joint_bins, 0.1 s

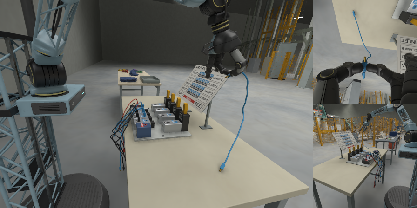R joints 54 39 49 77 -27 50 -102, 862 -324 1248, 45 -2 -89, -7 100 -6, 5, tips 0 -15 158, 30 110 169, 0 13 160, -30 113 166. Torso joints 552. Base. Camera 417 -839 1309, 24 92 -32, 97 -23 5

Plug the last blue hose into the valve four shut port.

128 128 130 125 131 124 130 0 128 128 127 128 128 128 128 128 128 128 126 130 128 128 128 128
